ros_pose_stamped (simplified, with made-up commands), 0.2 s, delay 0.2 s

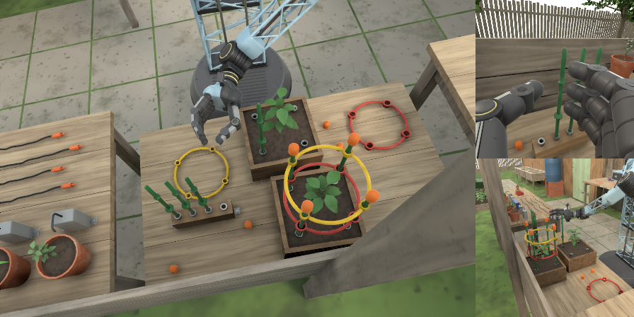R 778 -68 362, 95 -32 -3, -32 -95 1, 29, tips 0 -27 176, 30 25 178, 0 25 178, -30 25 178. Base. Camera 1237 57 1158, -43 -6 -90, 8 99 -11
pose: {position: {x: 0.7777, y: -0.0685, z: 0.3623}, orientation: {x: 0.707, y: -0.114, z: 0.688, w: 0.117}}
gripper: {position: 0.0288}
thumb: {thumb_x: 0.0000, thumb_y: -0.0270, thumb_z: 0.1761}
index: {index_x: 0.0303, index_y: 0.0248, index_z: 0.1782}
middle: {middle_x: 0.0000, middle_y: 0.0251, middle_z: 0.1782}
ring: {ring_x: -0.0303, ring_y: 0.0248, ring_z: 0.1778}
base: {forward: 0.0000, left: 0.0000, turn_left: 0.000}

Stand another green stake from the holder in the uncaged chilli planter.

pose: {position: {x: 0.8338, y: -0.1061, z: 0.3470}, orientation: {x: 0.698, y: -0.117, z: 0.696, w: 0.125}}
thumb: {thumb_x: 0.0000, thumb_y: -0.0269, thumb_z: 0.1761}
index: {index_x: 0.0303, index_y: 0.0245, index_z: 0.1783}
middle: {middle_x: 0.0000, middle_y: 0.0256, middle_z: 0.1782}
ring: {ring_x: -0.0303, ring_y: 0.0251, ring_z: 0.1779}
